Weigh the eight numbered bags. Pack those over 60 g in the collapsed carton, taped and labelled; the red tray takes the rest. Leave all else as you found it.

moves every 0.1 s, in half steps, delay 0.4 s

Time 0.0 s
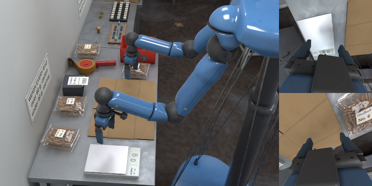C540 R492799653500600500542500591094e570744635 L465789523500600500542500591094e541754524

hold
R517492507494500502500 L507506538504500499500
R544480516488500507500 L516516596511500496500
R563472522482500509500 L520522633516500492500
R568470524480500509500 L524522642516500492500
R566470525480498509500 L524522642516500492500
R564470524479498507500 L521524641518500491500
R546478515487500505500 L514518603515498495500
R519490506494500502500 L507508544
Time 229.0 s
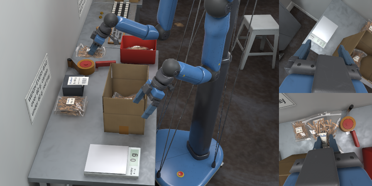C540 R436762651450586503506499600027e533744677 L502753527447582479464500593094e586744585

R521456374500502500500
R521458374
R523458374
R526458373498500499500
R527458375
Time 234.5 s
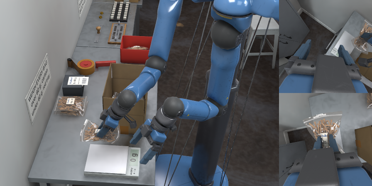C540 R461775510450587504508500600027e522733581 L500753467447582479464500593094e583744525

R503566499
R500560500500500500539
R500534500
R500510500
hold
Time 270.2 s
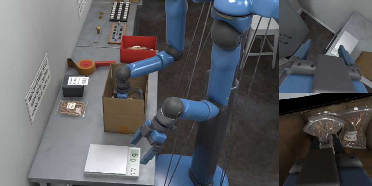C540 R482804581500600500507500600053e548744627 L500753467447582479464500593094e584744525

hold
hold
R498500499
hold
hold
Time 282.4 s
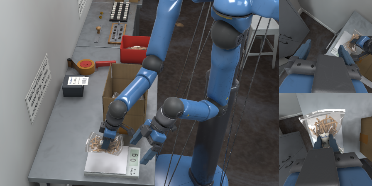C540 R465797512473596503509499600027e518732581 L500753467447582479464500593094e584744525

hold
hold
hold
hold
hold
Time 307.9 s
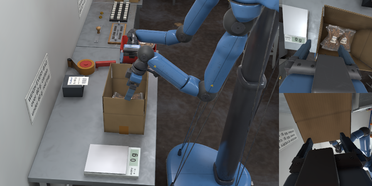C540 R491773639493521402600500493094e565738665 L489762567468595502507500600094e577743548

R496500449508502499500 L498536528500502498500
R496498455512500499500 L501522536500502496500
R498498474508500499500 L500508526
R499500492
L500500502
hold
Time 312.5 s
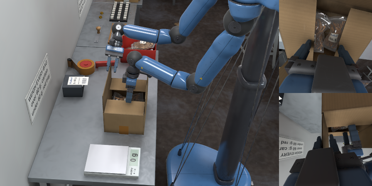C540 R466773623484570431599513491021e555735655 L491791595490600500509500600094e567739557

hold
R512502499500500518500
R522506498503500536500
R528510497504500547500
R530514497504500551500
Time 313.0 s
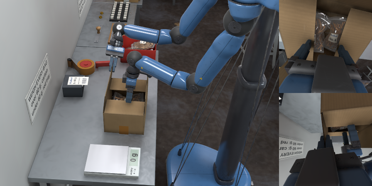C540 R466773623484570431599513491007e555735655 L491791595490600500509500600094e567739557

R530518497505500555500
R530522497505498555500 L500494500502502504500
R526524496505498553500 L502456502506508521500
R522524496504500551500 L506414503511518537496
R518526498504500549500 L510396501514534541500
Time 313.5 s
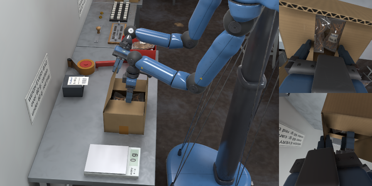C540 R471775623462563433589544492007e573742654 L491791595490599501509500600094e567739557

R516526497504500545500 L516398501517546540500
R510518499504502526500 L518412500517556534500
R504508500 L522428500518564528500
L528452500518566526500
L538476499518566524500
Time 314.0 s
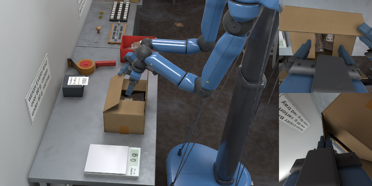C540 R478780622436540434557582495007e594744651 L492776595469595511524497597094e577742552

L553502497518566524500
L556524497516560524500
L532544499509538515500
L500554500
L474536502
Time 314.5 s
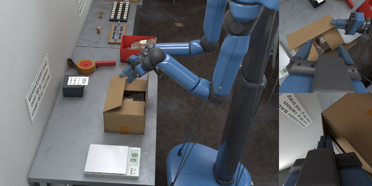C540 R479782622432533435547588495007e597744651 L499759595463580547574495567090e591744544

L460514502500500500500
L451506504
L449510504
L451516504
L455522504
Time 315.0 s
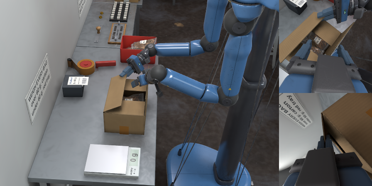C540 R479782622432533435547588495007e597744651 L504769595471572563591500542090e598744542

L462526503
R500502500500498500519 L468528503
L474530502
R504500504 L480528502
R526490524 L488520501
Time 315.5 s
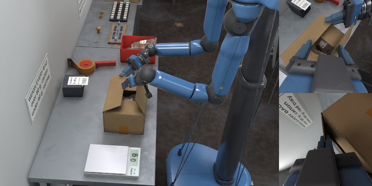C540 R479782622431534436547588495007e597744651 L493772596472572563591500541090e587744545

R552478549 L494512499
R563468560 L492518501
R557470555 L486528501
R533482533 L486538501
L492546499
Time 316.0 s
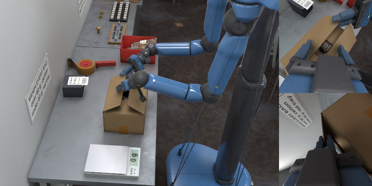C540 R481781624432534435548588496022e599744650 L486778597471572564591500541091e582743545

L498542498
L504536498
L506528499
L506522499
R500500500 L506518499
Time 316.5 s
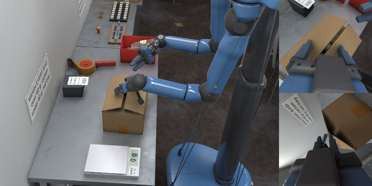C540 R493775635432534435547588496026e607743646 L484783597470571564591501542090e580743546

hold
L506514499
hold
hold
hold
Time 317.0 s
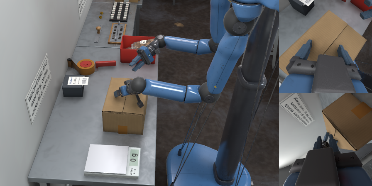C540 R493776635432533435547588496026e607743646 L483787597469571563591501542089e580743546

hold
R498500498
hold
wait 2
R476518542486528479532
R456536584472556457500
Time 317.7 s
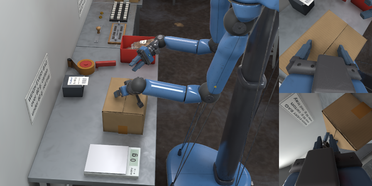C540 R493776635432534435547588496026e607743646 L483787597469571563591501542090e580743546

R451542600464566449500
R451542602464568449500
R453542602466570449500
R455542600466570449500
R457544601464568449500
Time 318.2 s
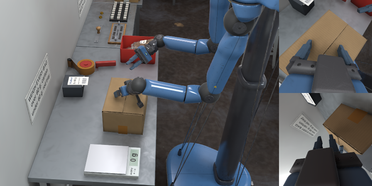C540 R487781646424540449560574470026e605743647 L483787597469571563591501542090e580743546

R457544601465568447500
R459542597467568447500
R464538589468564451500
R479524554481540470500
R494506518495514490500
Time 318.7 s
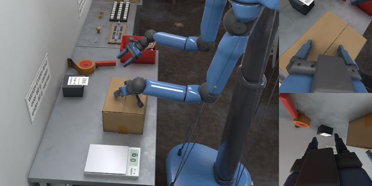C540 R475793674428566480547526416058e592744652 L483787597469571563591501542090e580743546

R502500500
hold
R498500498500500500500
L508512497
L513512493 B502499499
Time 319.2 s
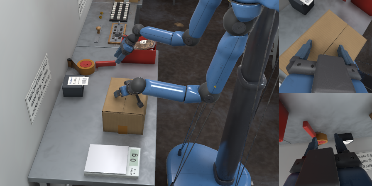C540 R469799689443582490516499401058e574741661 L483787597470571563591501542090e580743546

L519512490 B505498498
L523512488498500496500 B507497498
L525512488 B509497497
R500500500 L527512484498498496500 B510497496
L530512482 B511496496
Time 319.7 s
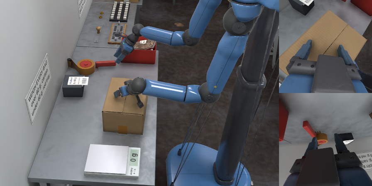C540 R468799689443582490516499401058e573741661 L483787597469571563591501542090e580743546

L531512482 B512495496
L534512480496498498500 B514495496
L536512481 B515495495
L536512478498498498500 B515495494
L535512478 B514495494
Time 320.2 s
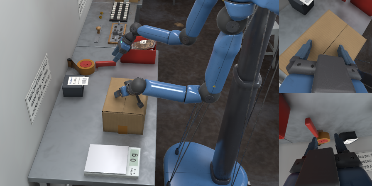C540 R464799693443582491515499401058e570741663 L484787597470571564591501542090e580744547

L533512480498498498500 B514495495
L533512480 B514495495
L533510480 B514495495
L531510481498498498500 B513495496
L529512483 B512496496
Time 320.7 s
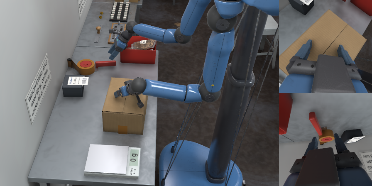C540 R458799699443582492513499401058e563741667 L484787597470571563591501542090e581744549

L525512485 B511496496
L523510487 B509497496
L518510489 B507497498
L514510492498500498500 B506498498
L512510494 B504499499
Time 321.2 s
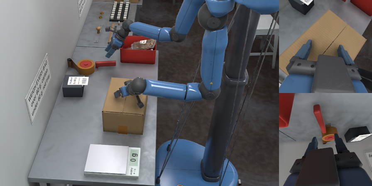C540 R453799704443582493511499401058e557741670 L484787597470571564591500542090e581744551

hold
hold
hold
R500528500 L504506498500500498500
R500554500 L508510496
